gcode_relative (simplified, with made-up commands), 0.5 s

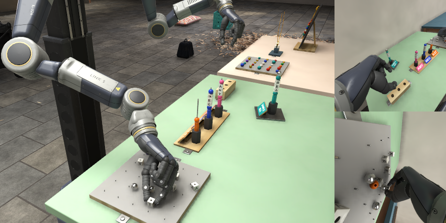R 552 -398 18, 14 -76 -63, 98 18 0, 3, tips 16 34 124, 16 59 126, 7 44 68, -10 41 61, -21 40 55. L 451 301 205, 1 -41 -91, -93 33 -15, 18, tips 15 -23 124, 15 -71 126, 6 -43 74, -10 -40 66, -21 -39 59. Base. Camera 824 -792 487, -45 76 -47, 86 51 0

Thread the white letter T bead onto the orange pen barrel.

T1 G91 G1 X0.2 Y-0.2 Z-2.4 A0.0 B0.0 C0.0 S0.0
T2 G91 G1 X0.0 Y0.0 Z0.0 A0.0 B0.0 C0.0 S18.1
